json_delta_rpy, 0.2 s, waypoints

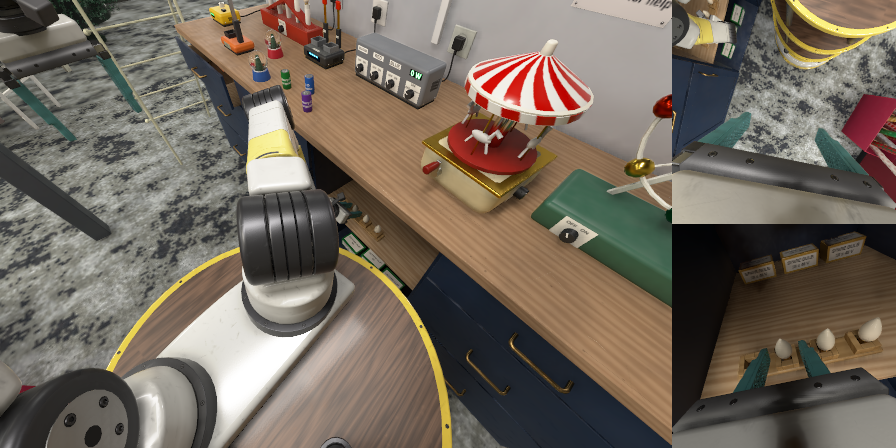R 281 -613 549, -14 -78 -61, -98 18 0, 50. L 535 -103 1115, 0 0 -100, 0 100 0, 110. Camera -89 -57 1391, 37 -44 -82, -76 -65 0

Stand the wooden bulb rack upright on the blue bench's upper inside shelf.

{"right": {"position": {"x": 2.5, "y": 28.3, "z": 30.0}, "rotation": {"roll": 0.2, "pitch": 0.4, "yaw": -0.3}}, "left": {"position": {"x": -0.1, "y": 0.0, "z": 0.1}, "rotation": {"roll": -0.1, "pitch": -0.1, "yaw": 0.0}}}
